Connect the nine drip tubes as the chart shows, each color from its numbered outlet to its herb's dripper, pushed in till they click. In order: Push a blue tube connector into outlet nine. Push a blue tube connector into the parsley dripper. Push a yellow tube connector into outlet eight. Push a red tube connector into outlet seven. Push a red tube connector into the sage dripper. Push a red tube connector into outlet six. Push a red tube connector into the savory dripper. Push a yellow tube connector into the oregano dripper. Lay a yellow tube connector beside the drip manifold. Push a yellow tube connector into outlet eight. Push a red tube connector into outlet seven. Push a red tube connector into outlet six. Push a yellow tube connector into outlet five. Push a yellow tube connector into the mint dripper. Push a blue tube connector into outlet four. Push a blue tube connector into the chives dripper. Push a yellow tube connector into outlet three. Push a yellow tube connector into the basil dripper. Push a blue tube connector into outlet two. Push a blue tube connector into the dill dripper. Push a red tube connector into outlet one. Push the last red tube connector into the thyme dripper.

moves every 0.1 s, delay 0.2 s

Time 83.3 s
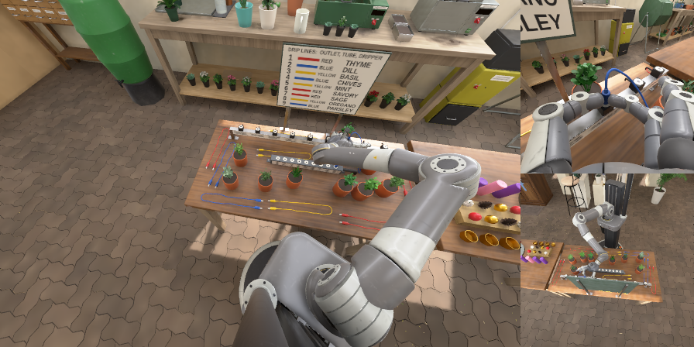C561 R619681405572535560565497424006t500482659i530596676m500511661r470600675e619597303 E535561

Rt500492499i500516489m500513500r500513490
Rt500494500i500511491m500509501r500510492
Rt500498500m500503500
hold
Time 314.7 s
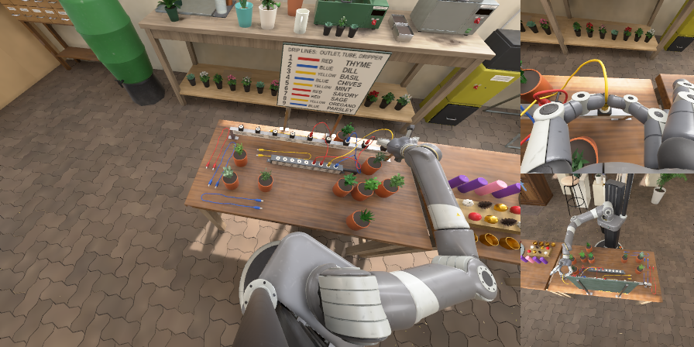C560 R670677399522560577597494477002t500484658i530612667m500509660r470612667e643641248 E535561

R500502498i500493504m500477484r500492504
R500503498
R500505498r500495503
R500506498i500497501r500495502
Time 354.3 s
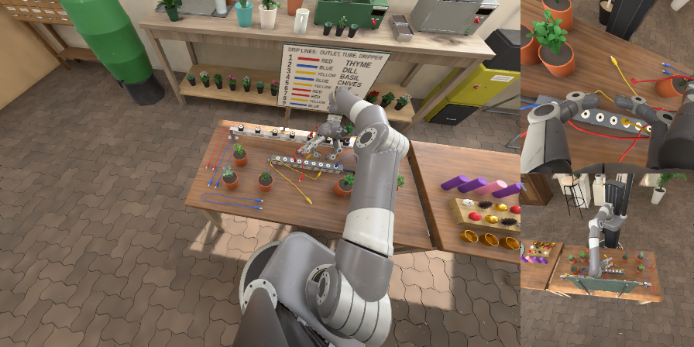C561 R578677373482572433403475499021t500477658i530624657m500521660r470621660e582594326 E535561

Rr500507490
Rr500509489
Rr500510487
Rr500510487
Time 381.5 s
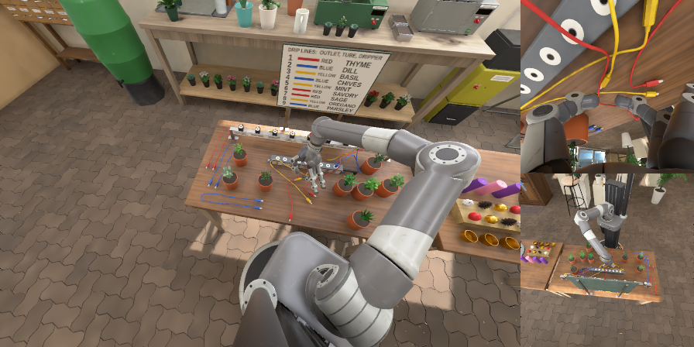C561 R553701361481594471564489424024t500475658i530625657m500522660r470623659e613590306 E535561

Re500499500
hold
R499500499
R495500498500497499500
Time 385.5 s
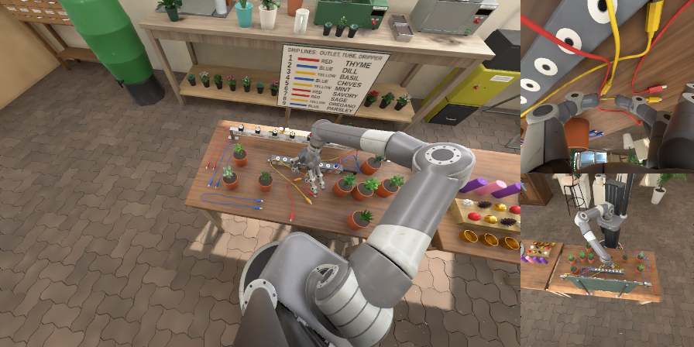C560 R554704362481594472563489423024t500475658i530625657m500522660r470623659e613592307 E535561

R493501496502493498500
R489501495503489497500e495499504
R486501493504487497500e493498505
R484502491504485497500
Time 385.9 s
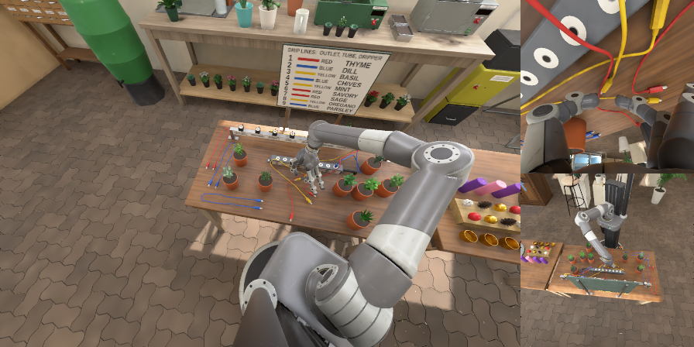C560 R552704361485595473568490427024t500475658i530625657m500522660r470623659e612591308 E535561

R485502491505485497500
R488505494505488498500
R492509496505490498500
R496512497504493498500
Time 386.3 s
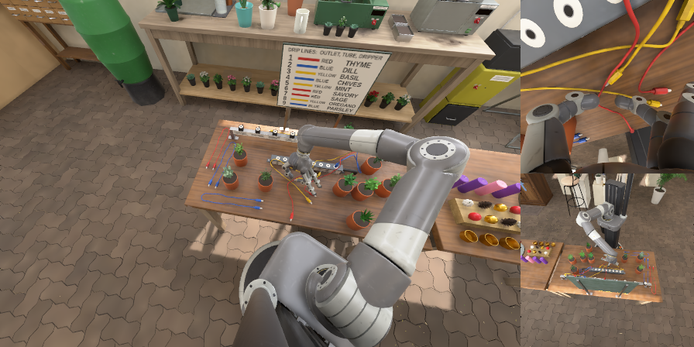C560 R546705358495597477582491443024t500475658i530625657m500522660r470623659e609590310 E535561

R498511498502497499500
R500508500501499500500
R500505500
R500503500
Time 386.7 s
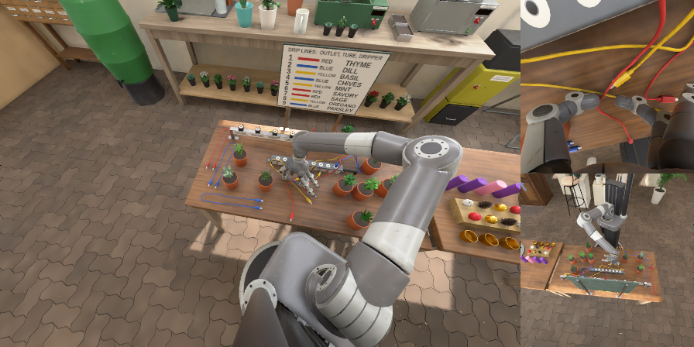C561 R544710357499598481586492450024t500475658i530625657m500522660r470623659e607591312 E535561

R500501500
hold
hold
hold
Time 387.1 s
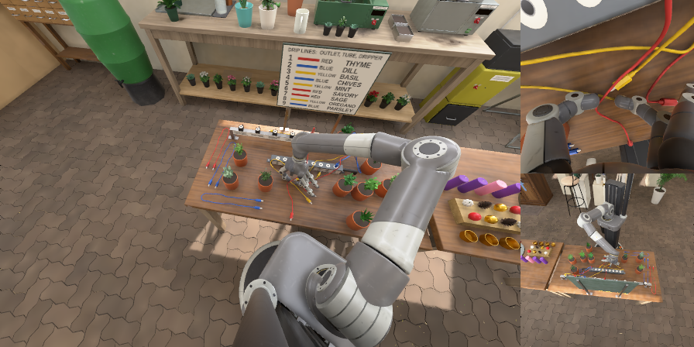C560 R544711357498598481586492450024t500475658i530625657m500522660r470623659e607592312 E535561

R498499501
R495498504
R490499508
R486499511e489506510
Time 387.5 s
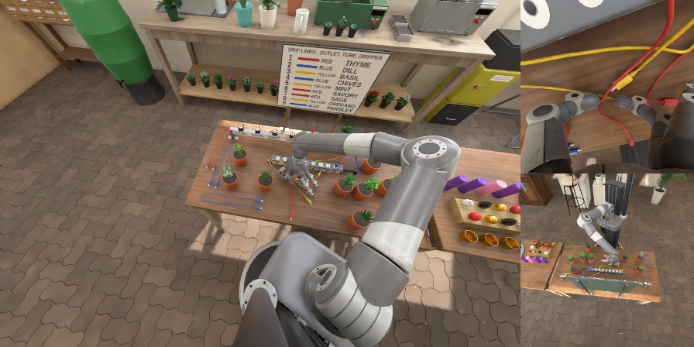C560 R544711357498598481586492450024t500475658i530625657m500522660r470623659e607591312 E535561

R483500513e487507511
R481500515e484506512
R481500515e483506512
R482499514e485505510
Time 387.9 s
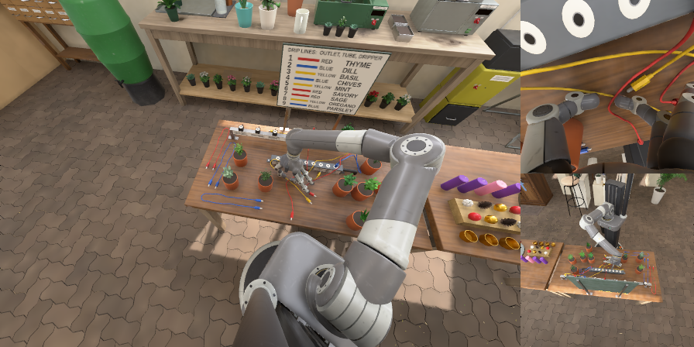C560 R537711362498598481586492450024t500475658i530625657m500522660r470623659e602593316 E535561

R488497510500501500500
R494493505
R500487501499503501500
R505483497498505501500
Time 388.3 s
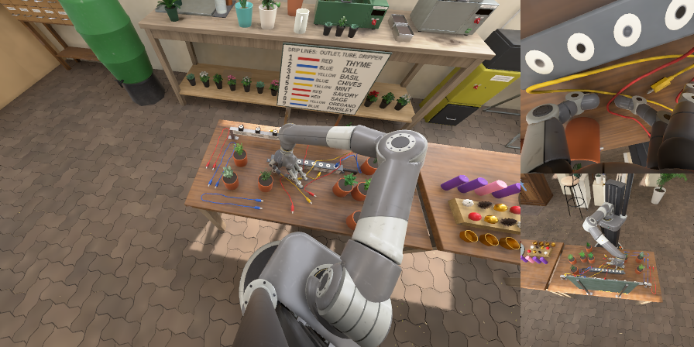C561 R531709367499598481586491449024t500475658i530625657m500522660r470623659e595595321 E535561

R513485495497507501500
R521490495496509502500
R528496494495511502500
R532500493495513502500
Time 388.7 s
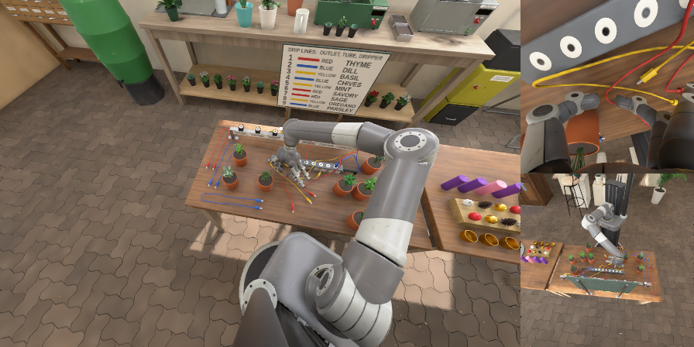C560 R536703366494597477580491441024t500475658i530625657m500522660r470623659e599591317 E535561

R533501493495514503500e525504484
R532501493495513503500e524506484
R527501495496510502500
R518501496497507501500
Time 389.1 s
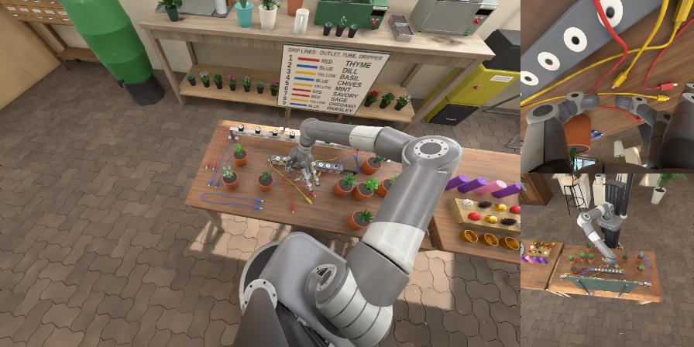C560 R548703363487595473569489428024t500475658i530625657m500522660r470623659e607591312 E535561

R509500498498504501500
hold
hold
hold
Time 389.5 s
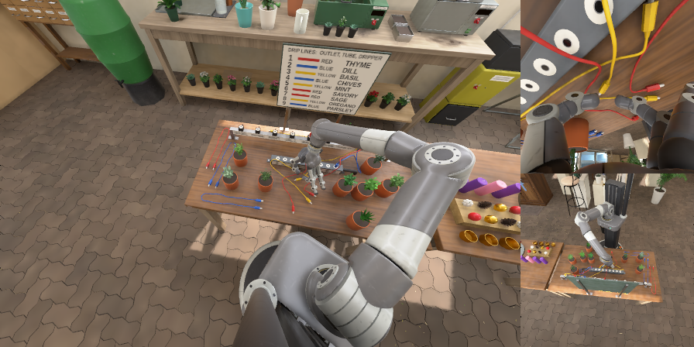C560 R555703362482594471562488422024t500475658i530625657m500522660r470623659e612592308 E535561

hold
hold
hold
hold
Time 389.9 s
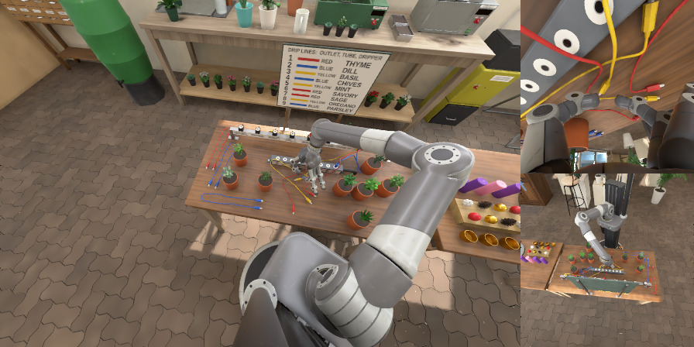C560 R554703362482594471562488423024t500475658i530625657m500522660r470623659e612592308 E535561

hold
hold
hold
hold
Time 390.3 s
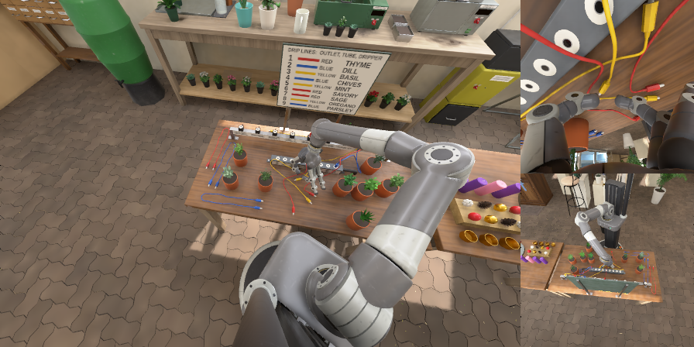C560 R554703362482594471562488423024t500475658i530625657m500522660r470623659e612592308 E535561

hold
hold
hold
hold
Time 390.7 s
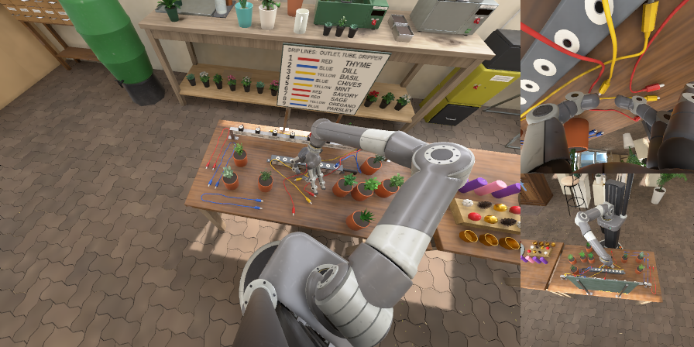C560 R554703362482594471562488423024t500475658i530625657m500522660r470623659e612592308 E535561

hold
hold
hold
hold
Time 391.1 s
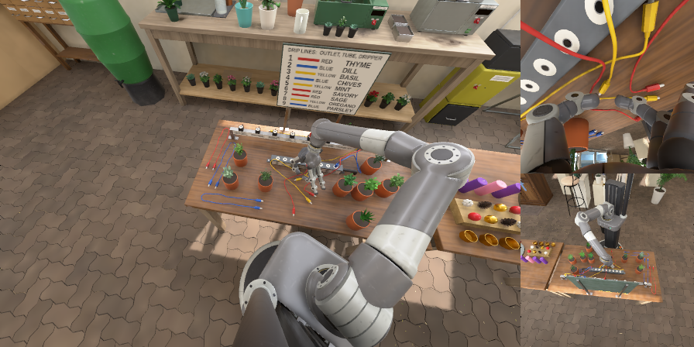C560 R554703362482594471562488423024t500475658i530625657m500522660r470623659e612592308 E535561

hold
hold
hold
hold
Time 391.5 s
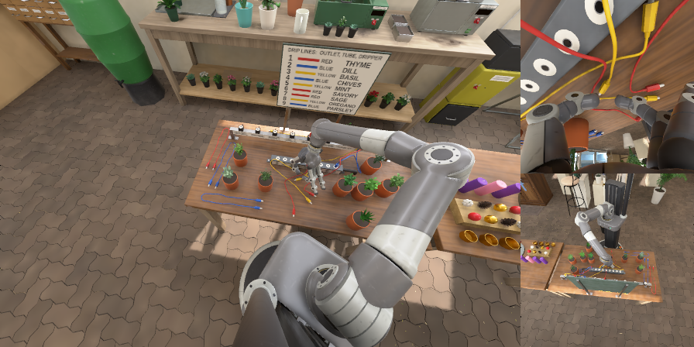C560 R554703362482594471562488423024t500475658i530625657m500522660r470623659e612592308 E535561

hold
hold
hold
hold
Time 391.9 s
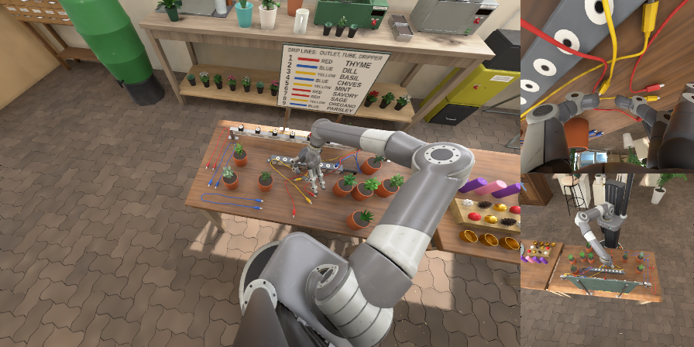C560 R554703362482594471562488423024t500475658i530625657m500522660r470623659e612592308 E535561

hold
hold
hold
hold
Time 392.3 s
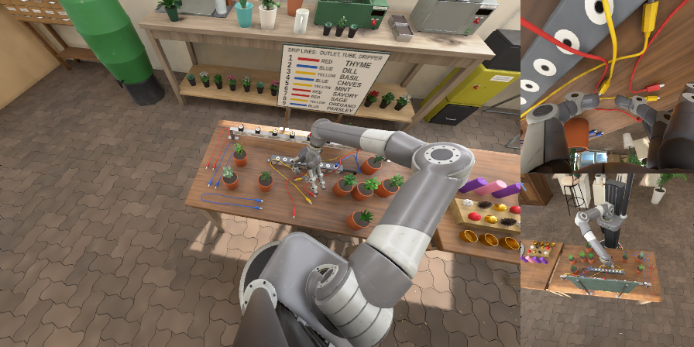C560 R554703362482594471562488423024t500475658i530625657m500522660r470623659e612592308 E535561

hold
hold
hold
hold
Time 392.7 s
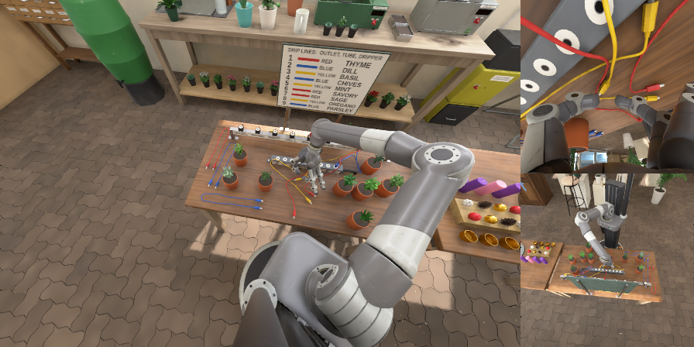C560 R554703362482594471562488423024t500475658i530625657m500522660r470623659e612592308 E535561

hold
hold
hold
hold
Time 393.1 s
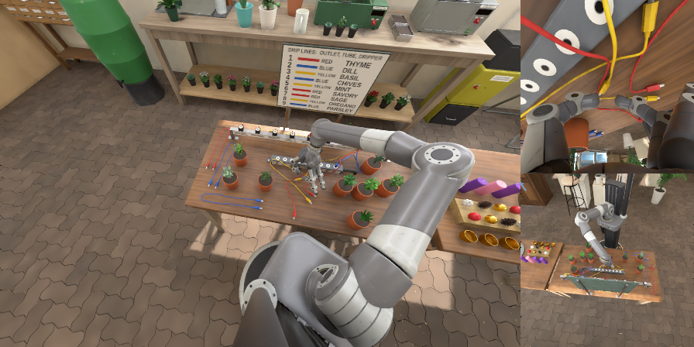C560 R554703362482594471562488423024t500475658i530625657m500522660r470623659e612592308 E535561

hold
hold
hold
hold
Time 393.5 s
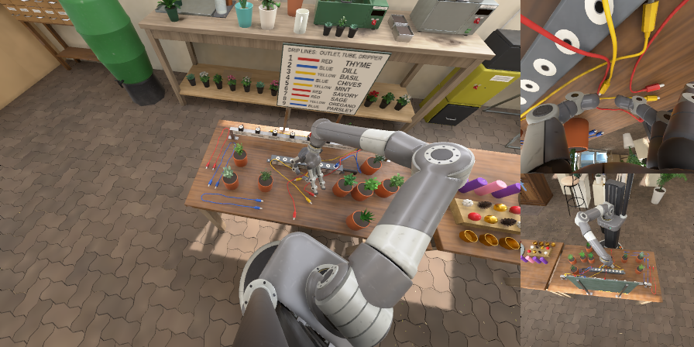C560 R554703362482594471562488423024t500475658i530625657m500522660r470623659e612592308 E535561

hold
hold
hold
hold
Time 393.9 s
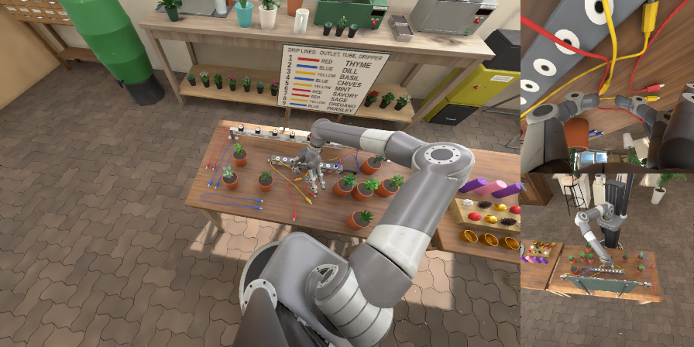C560 R554703362482594471562488423024t500475658i530625657m500522660r470623659e612592308 E535561

hold
hold
R500505499
R501510499
R501514499
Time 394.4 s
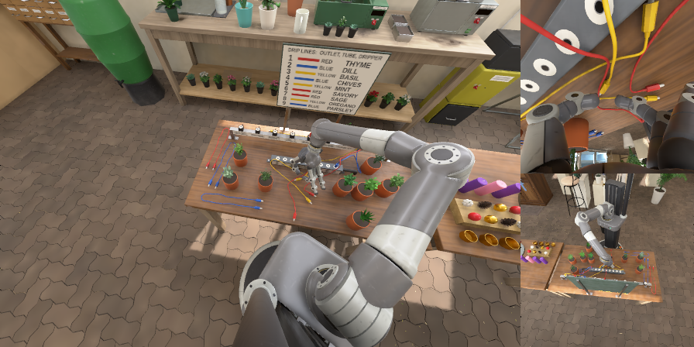C560 R554703362482594471562488423024t500475658i530625657m500522660r470623659e612592308 E535561

R501515500
R501512500
R500507500
hold
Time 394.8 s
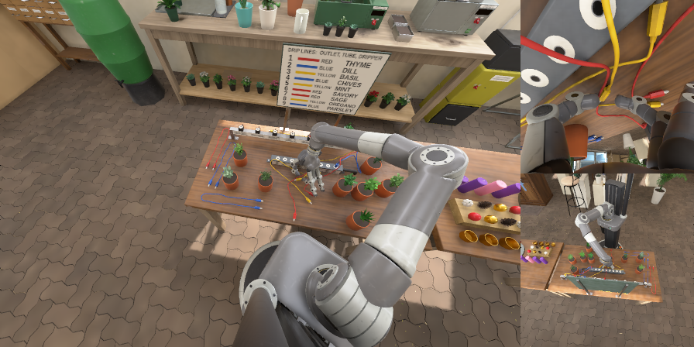C560 R555710361482594470562487423024t500475658i530625657m500522660r470623659e612596309 E535561

hold
R500500500
hold
hold
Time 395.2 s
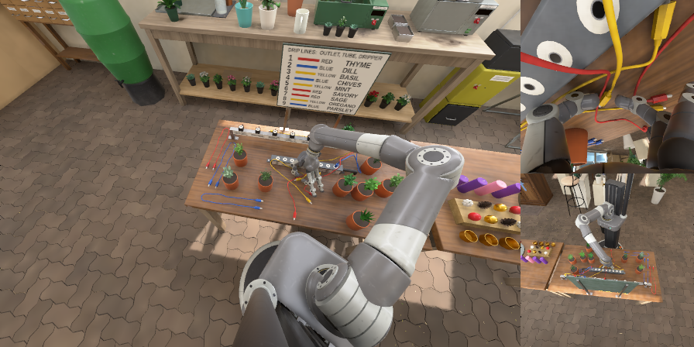C560 R555711362482594470562488423024t500475658i530625657m500522660r470623659e612597309 E535561

hold
hold
hold
R500495500500498499500
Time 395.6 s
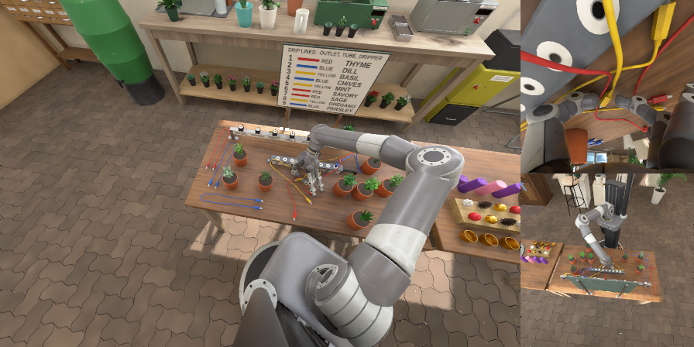C560 R555711362482594471562488423024t500475658i530625657m500522660r470623659e612597309 E535561

R499490499501496499500
R496487498502494499500
R492487497503491498500
R484491495504487497500
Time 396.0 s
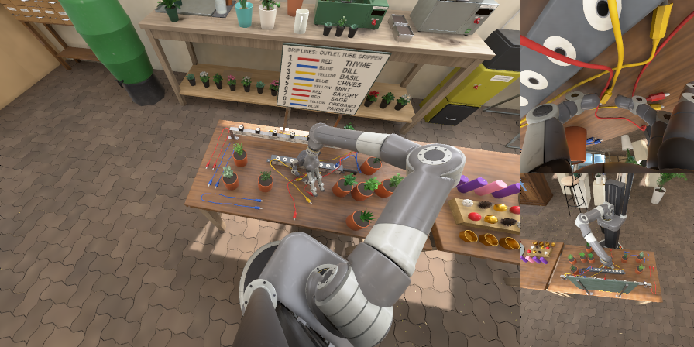C561 R555709361484594471564488424024t500475658i530625657m500522660r470623659e612595309 E535561

R479496494505484497500e491495506
R479501493505484498500
R483504494505486499500
R489509496505491499500
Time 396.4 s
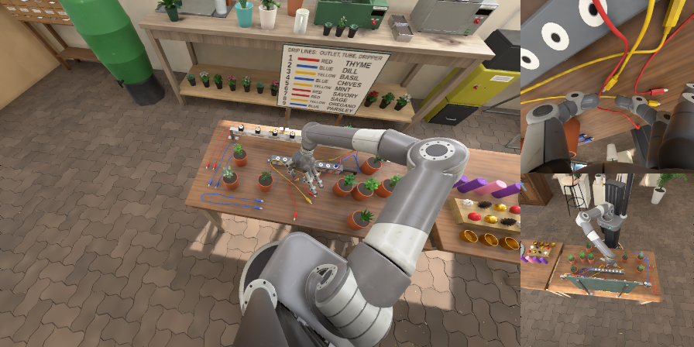C560 R549705360492596474577489437024t500475658i530625657m500522660r470623659e609591310 E535561

R495512498504495499500
R499511499502497499500
R499508500
R495504503501499500500
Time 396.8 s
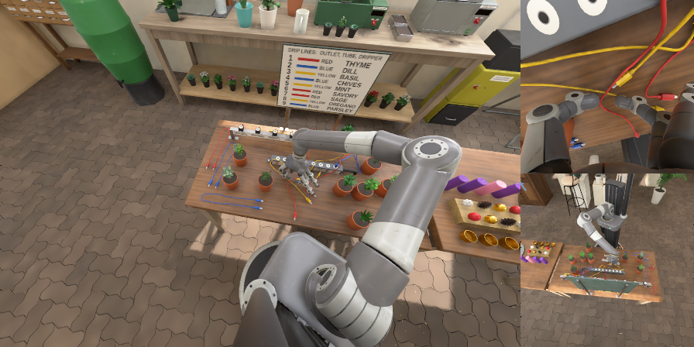C560 R543709358498598481586492449024t500475658i530625657m500522660r470623659e606592313 E535561

R491501506
R484500511
R478500514
R476500516500499500500e481508514
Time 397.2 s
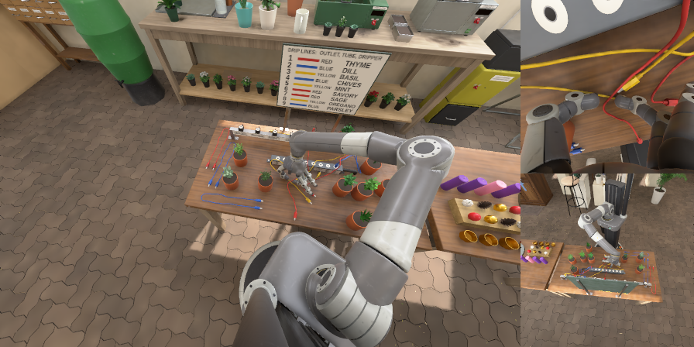C560 R541711359499598481586492450024t500475658i530625657m500522660r470623659e605593314 E535561

R476500516e480509514
R475500516500499500500e479507513
R476499516e478507513
R476499516501499500500
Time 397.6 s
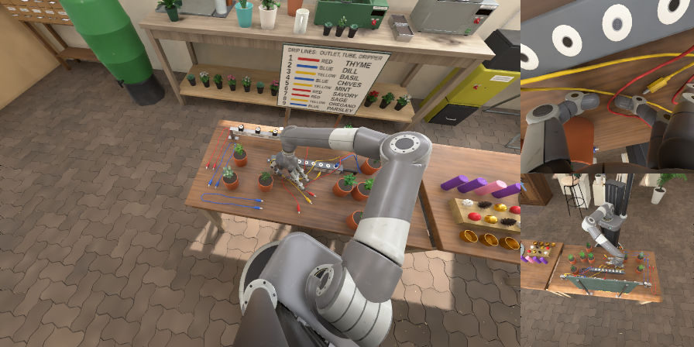C560 R531711366499598481587492451024t500475658i530625657m500522660r470623659e596596320 E535561

R477499515
R483497511500499500500
R490494506
R499485501499502501500
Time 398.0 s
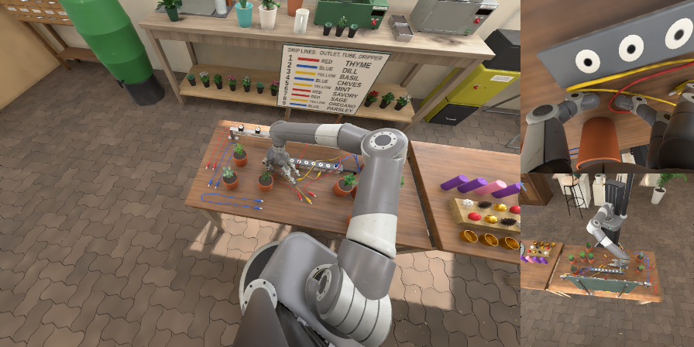C560 R521710373499598481587491452024t500475658i530625657m500522660r470623659e586599326 E535561

R505478498498503501500
R514481495497505501500
R522488491496508501500
R531495489496510502500e528496486
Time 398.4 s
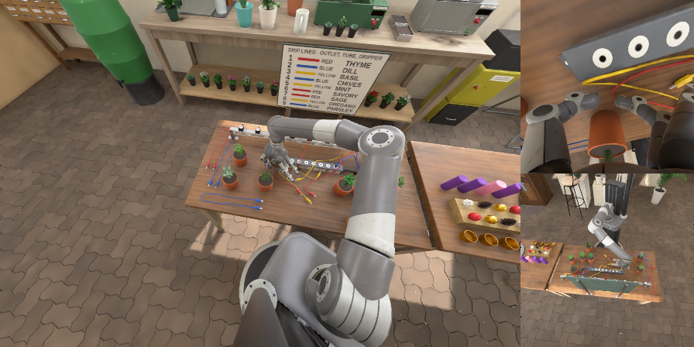C560 R519705374498598479587491451024t500475658i530625657m500522660r470623659e585596326 E535561

R537499488496511502500e532499483
R539502487496512502500e531499482
R539502487496512501500e529497481
R539502487496512502500e528499481
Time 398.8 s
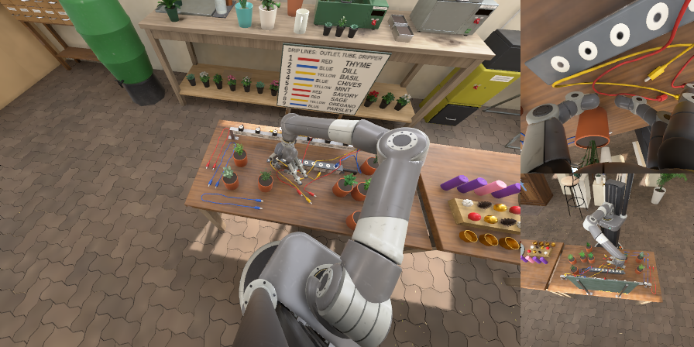C560 R532701370493597475579490439024t500475658i530625657m500522660r470623659e596593320 E535561

R538502487496512502500e527500480
R531502490497510501500
R521502493497506501500
R511501496498503501500
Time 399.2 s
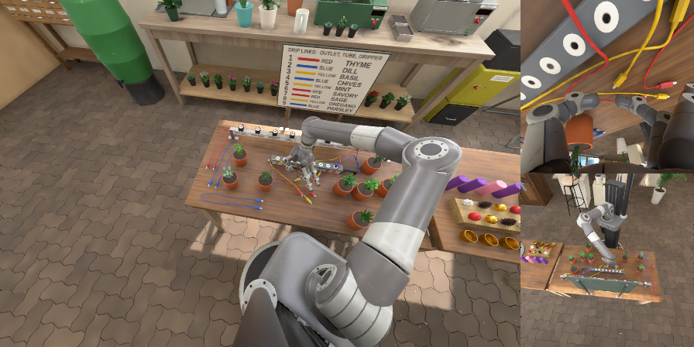C560 R549702364485595472567489426024t500475658i530625657m500522660r470623659e609592311 E535561

hold
hold
hold
hold
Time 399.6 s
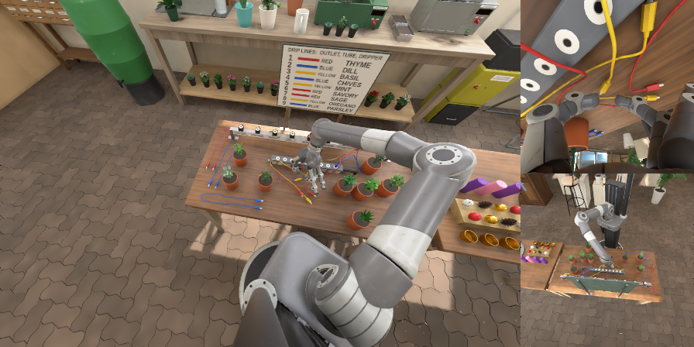C560 R554703362482594471562488422024t500475658i530625657m500522660r470623659e613592307 E535561

hold
hold
R500505500
R500510499500499500500
R501515499
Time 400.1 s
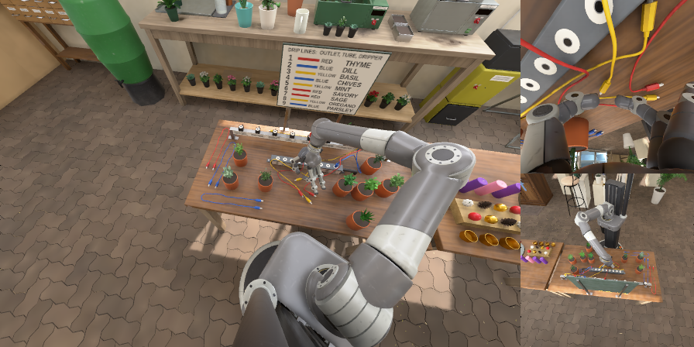C560 R554703362482594471562488423024t500475658i530625657m500522660r470623659e613592308 E535561

R501517499500499500500
R500513499
R500507500
R500503500
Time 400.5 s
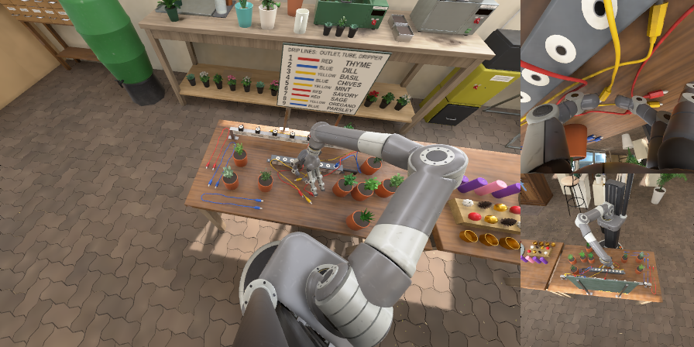C560 R555709361482594470563487424024t500475658i530625657m500522660r470623659e612596309 E535561

R500501500
hold
hold
Rt500505500m500495500r500502498
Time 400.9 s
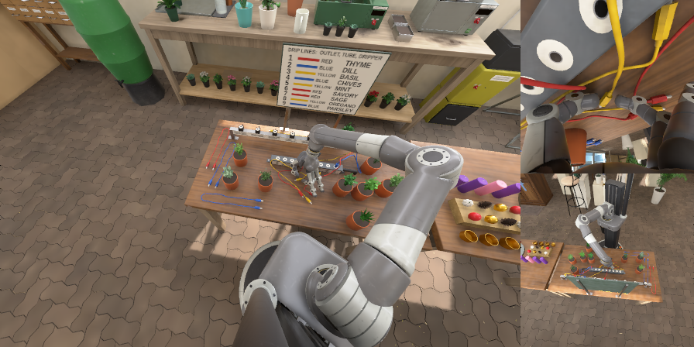C560 R555711361483594470563487424024t500475658i530625657m500522660r470623659e612597309 E535561

hold
Rm500495500
Rt500504500m500495500
Rm500495500
Rt500503500m500495500
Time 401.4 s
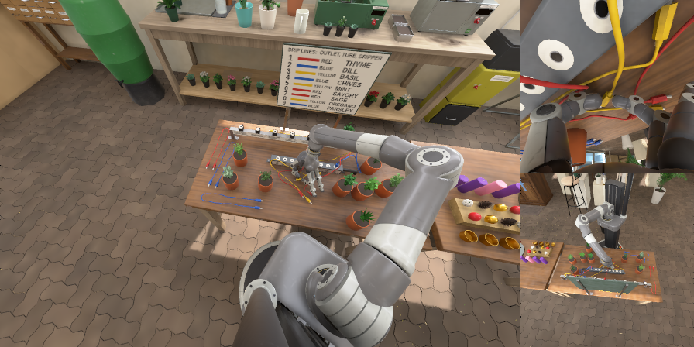C560 R555711361483594470563487424014t500480658i530625657m500517660r470622660e612597309 E535561

Rt500504500m500495500
Rt500501500m500499500
Rt500505497i500498502m500491495r500501499
Rt500511493i500495505m500482489r500498502
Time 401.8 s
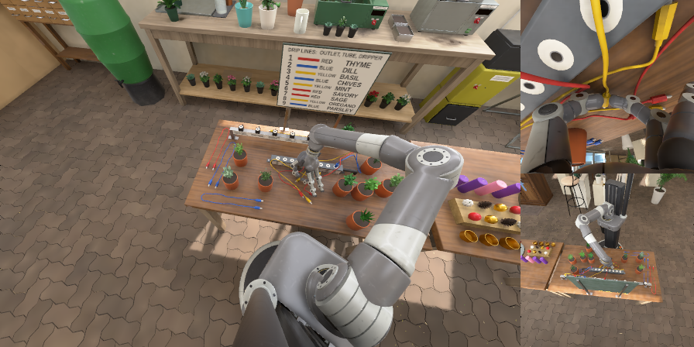C560 R555711361483594470563487424007t500483658i530625657m500513661r470622660e612597309 E535561

Rt500515491i500491508m500476484r500494505
Ri500491507r500492506
R500499500i500492506m500475484r500491506
R500497500t500516490i500492506r500493505
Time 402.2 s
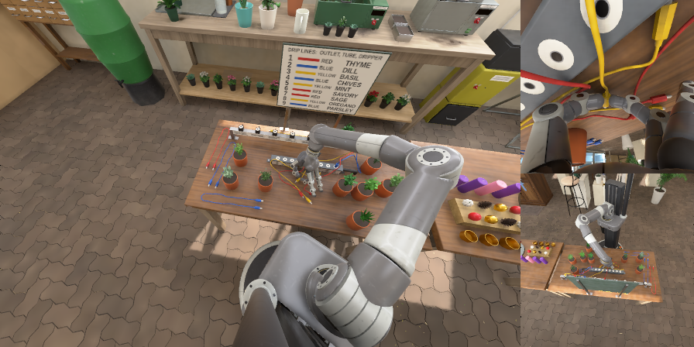C560 R555711361483594470563487424006t500483658i530617664m500512660r470616664e612597309 E535561

R500490500501500499500i500492505r500492505
R500480500502501498500i500492505r500492505
R500469500503502496500
R500459500505503494500i500494503r500495503e497463488
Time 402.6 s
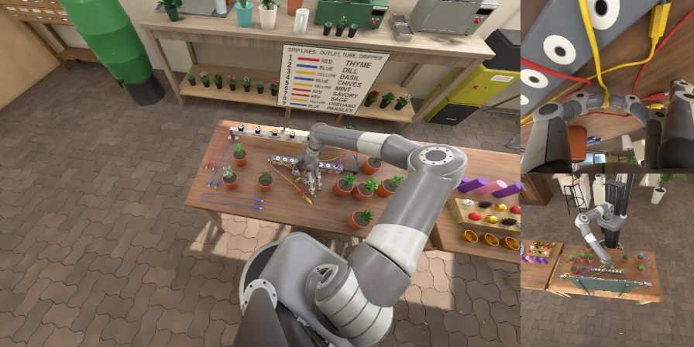C561 R555706362484595472562488423006t500483659i530607671m500512661r470606671e612593308 E535561

R500455502507504492500i500494503r500496502e494456485
R502455503509505490500e488453485
R504460504509506489500i500494503r500497501e484455486
R507466505508506488500r500497501e480460489
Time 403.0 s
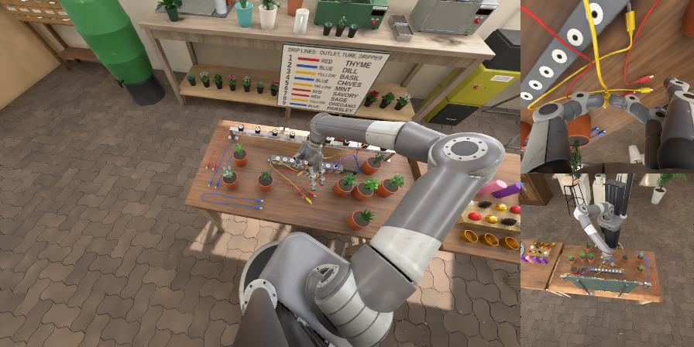C560 R555690362492598481557489419006t500483659i530601673m500512661r470601674e611579304 E535561

R509471507507506487500e478465491
R509473508508506487500i500497501r500496502e477469492
R510474508508506487500e476471493
R510474507507506486500e474474495
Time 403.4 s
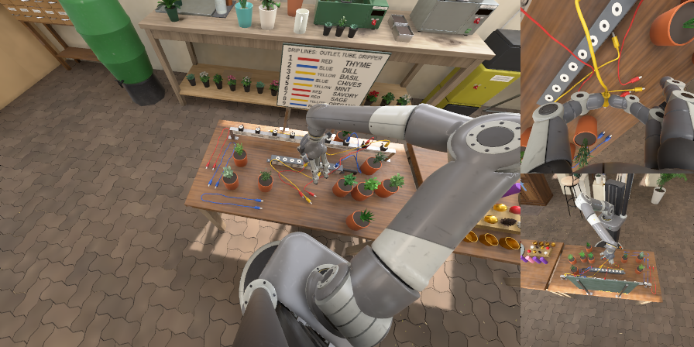C561 R559675365509599494547490412006t500483659i530597676m500512661r470597675e603561298 E535561

R510474508506506486500
R510474508506506486500
R510474508506507485500
R511476508506507485500
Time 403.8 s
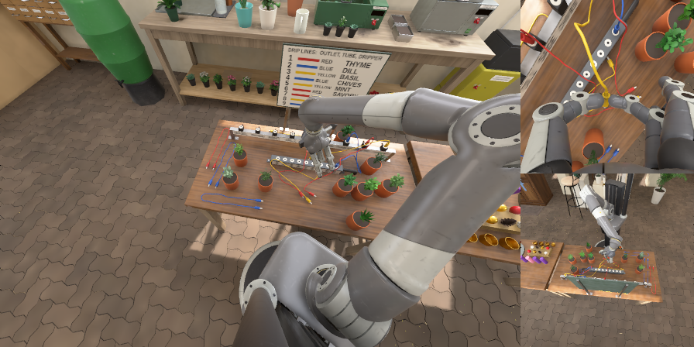C561 R564663369531595503536492407006t500483659i530594676m500512661r470595677e589548295 E535561

R512480510505507485500
R515487511504507485500
R517494513504507485500
R520500515503507485500
